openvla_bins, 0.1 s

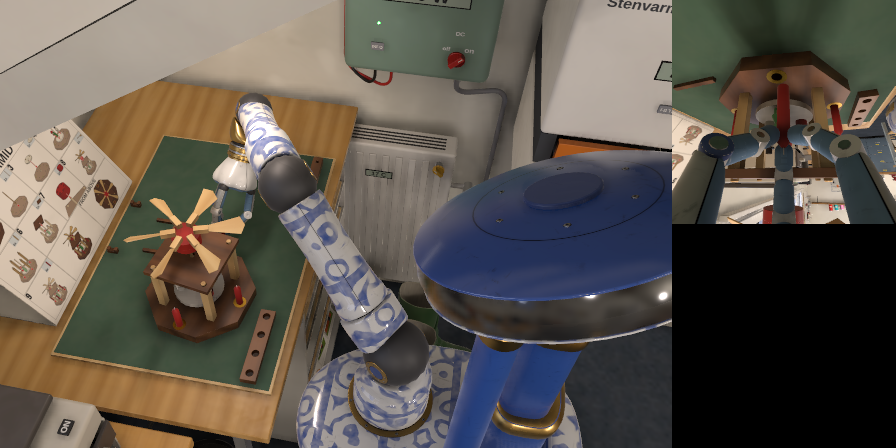R -239 5 1475, -29 93 22, 60 36 -72, 9, tips 0 -13 146, 11 6 146, -10 6 146. Base. Camera 2062, 0 -64 -77

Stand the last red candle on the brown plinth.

126 131 129 128 128 128 0 128 128 128 128 128 128 128 128 128 128 128 128
